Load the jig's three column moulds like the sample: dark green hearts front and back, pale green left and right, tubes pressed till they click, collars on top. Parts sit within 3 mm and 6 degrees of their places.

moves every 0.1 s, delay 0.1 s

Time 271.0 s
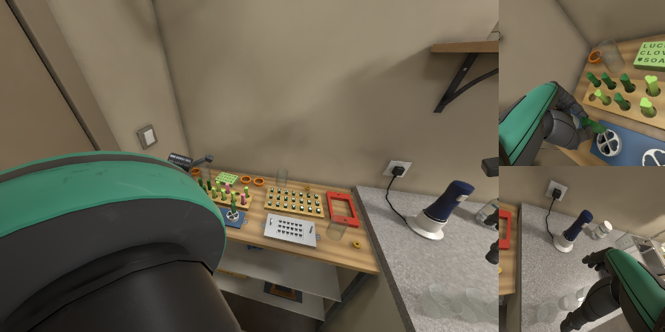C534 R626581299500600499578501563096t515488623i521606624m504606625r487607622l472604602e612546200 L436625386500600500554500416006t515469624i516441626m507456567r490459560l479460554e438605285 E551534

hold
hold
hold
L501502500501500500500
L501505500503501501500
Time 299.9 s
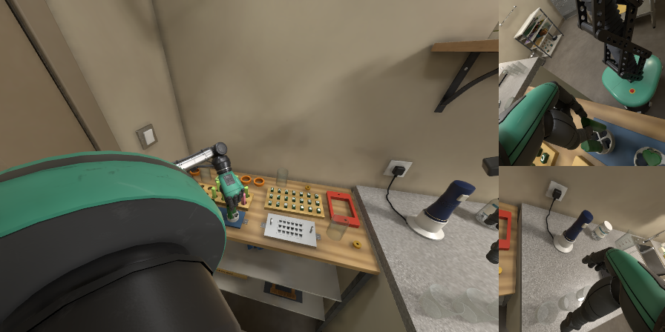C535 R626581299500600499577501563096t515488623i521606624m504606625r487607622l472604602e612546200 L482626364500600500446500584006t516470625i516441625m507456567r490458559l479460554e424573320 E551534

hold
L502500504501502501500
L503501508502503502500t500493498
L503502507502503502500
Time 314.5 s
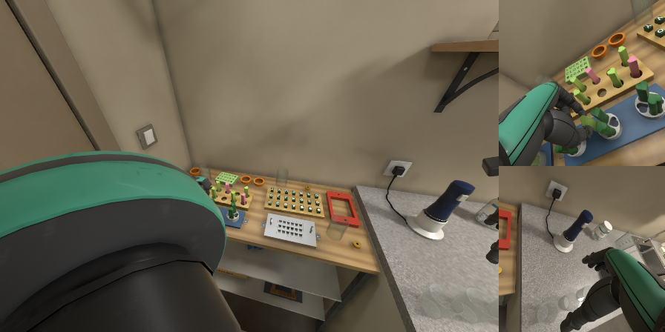C535 R626581299500600499578501563096t515488623i521606624m504606625r487607622l472604602e612546200 L455630377507600502479503402007t515469625i515438626m506456567r490459559l479460554e422596272 E551534

L500511500
L500510500
L500508500
L500505500
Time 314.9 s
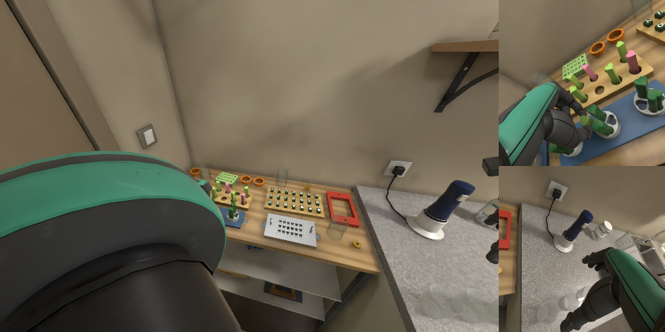C535 R626581299500600499578501563096t515488623i521606624m504606625r487607622l472604602e612546200 L455634377507600502479503402007t515469625i515438626m506456567r490459559l479460554e423597271 E551534

hold
hold
L500500500t500496499i501504499
L500499500t500501500i500501500
Li500499500
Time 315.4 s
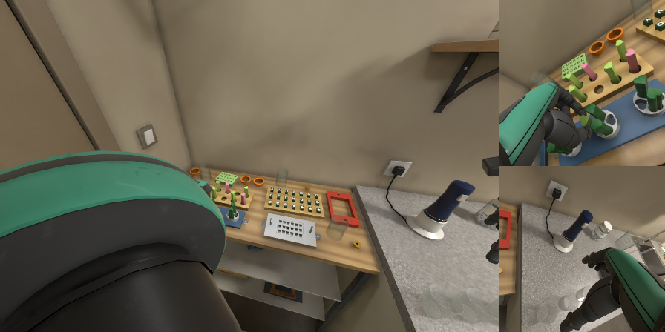C535 R626581299500600499578501563096t515488623i521606624m504606625r487607622l472604602e612546200 L455634377507600502479503402007t515469625i515438626m506456567r490459559l479460554e423597271 E551534

Lt500501500i499498500
L500499500t500502500i499498500
L500497500t500503500i499497500
L500490500t500507500i500492500m500500502r500500502l500500502
L500484501t500509499i500490499m500501505r500500503l500500503
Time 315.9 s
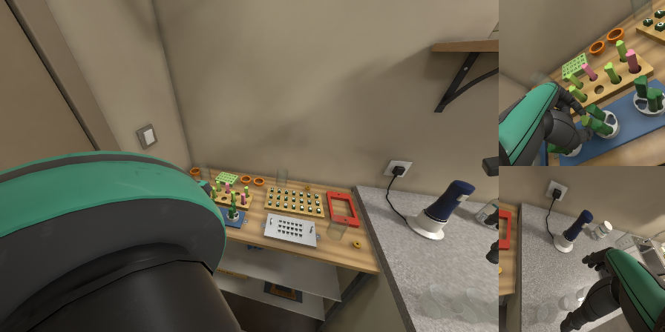C535 R626581299500600499577501563096t515488623i521606624m504606625r487607622l472604602e612546200 L455633377507600502479503402013t515473625i515435626m506456567r490459560l479460554e423597272 E551534

L501482506500497500500r500500504
L502486513499492501500m500501504
L505491525499482502500t500501500i500499500m500500502r500500502l500500502
L506497534499473502500m500500502r500500502
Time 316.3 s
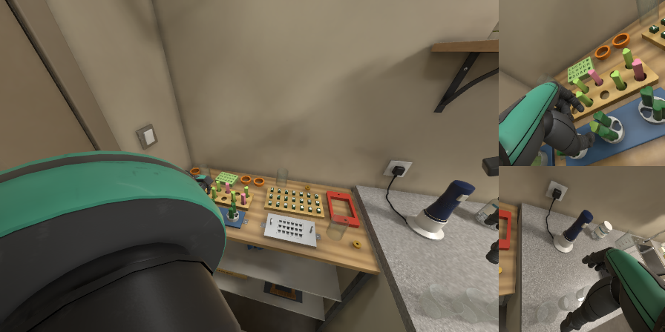C535 R626581299500600499578501563096t515488623i521606624m504606625r487607622l472604602e612546200 L456627381506600502487503401024t515481624i515426625m506457572r490459564l478460557e424598279 E551534

L507500540499466503500
L507502540498465503500r500500502l500501501e530506549
L506507532498469503500e527503541
L503512520499475503500e523502527
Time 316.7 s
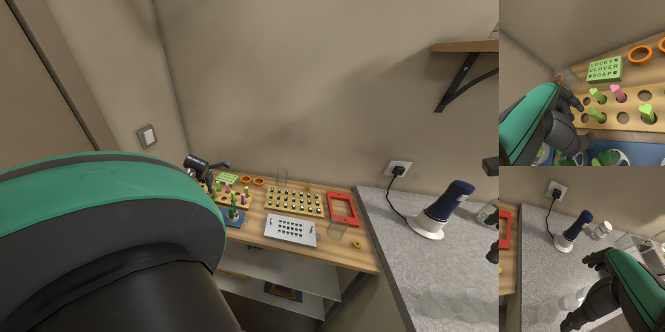C535 R626581299500600499577501563096t515488623i521606624m504606625r487607622l472604602e612546199 L458627396502600501533500406024t515481624i515425625m506457574r490460566l478460559e436601296 E551534

L501511509500485502500l501500501
hold
hold
hold
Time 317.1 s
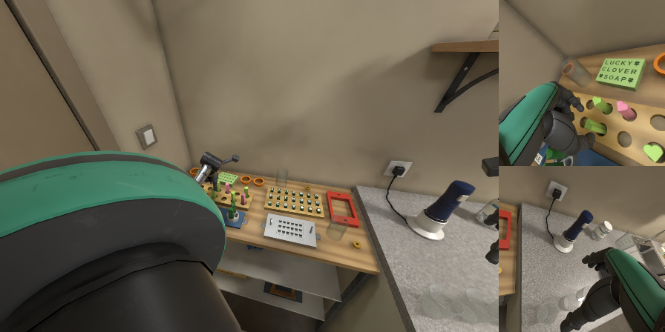C535 R626581299500600499577501563096t515488623i521606624m504606625r487607622l472604602e612546199 L458631400500600501550501413024t515481624i515425625m506457574r490460566l479461560e439602300 E551534

L501507499499501500500t500498500i500503500
L502513499t500496500i500505500
L501513500499500500500t500496500i500505500
L500508500t500496500i500505500
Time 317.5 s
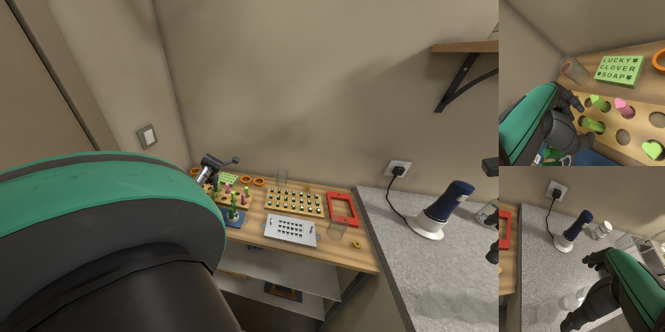C535 R626581299500600499578501563096t515488623i521606624m504606625r487607622l472604602e612546199 L459634399500600500549500413020t515478624i515429625m506457574r490460567l479461560e440602299 E551534

Lt500497500i500505500
Lt500497500i500505500
Lt500497500i500505500
Lt500496500i500505500
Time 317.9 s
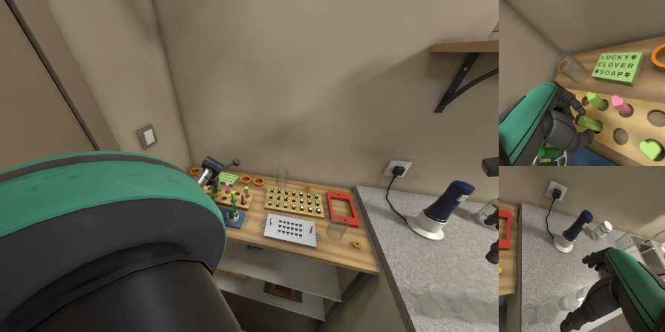C535 R626581299500600499578501563096t515488623i521606624m504606625r487607622l472604602e612546200 L459636399500600499549500413014t515474624i515434626m506457574r490460567l479461560e440602299 E551534

Lt500496500i500506500
Lt500496500i500506500
Lt500501500i500502499
Lt501496499i501505498m500500499r500500499l500500499
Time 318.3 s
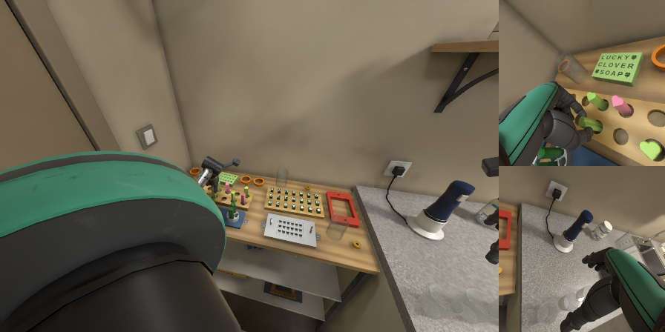C535 R626581299500600499578501563096t515488623i521606624m504606625r487607622l472604602e612546200 L459636399500600499549500413009t515472624i515439626m506457574r490460567l479461560e440602299 E551534

Lt501494498i501505498m500500497r500500497l500500497
Lt501493499
Lm500500497r500500497l500500497
L500497500t500494499m500500497r499500497
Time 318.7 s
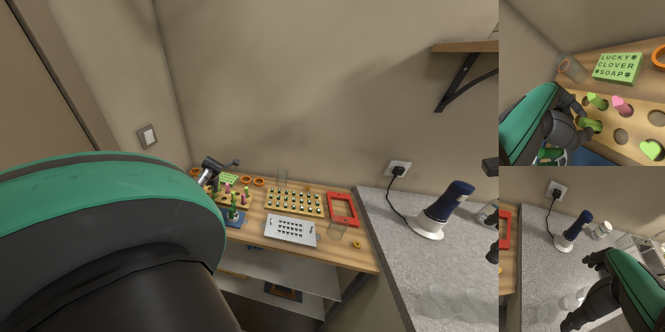C535 R626581299500600499577501563096t515488623i521606624m504606625r487607622l472604602e612546199 L459636399500600499549500413008t515471624i516440625m506457571r491460564l479460557e440602299 E551534

L500494500m500500497l500500498
L500489500m500500497r500500497l500499498
L500484500
L500473500
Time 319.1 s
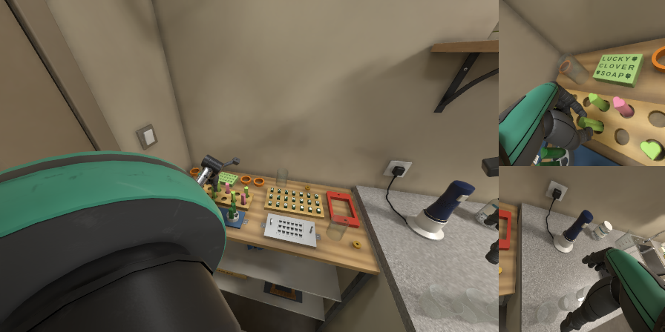C535 R626581299500600499577501563096t515488623i521606624m504606625r487607622l472604602e612546200 L459633399500600500549500413008t515471624i516440625m506456568r490460560l478460554e440602300 E551534

L500462499i501505499m500499499r500499499
L501453495e495492513
L503452490500502500500e493492510
L508468476499511500500
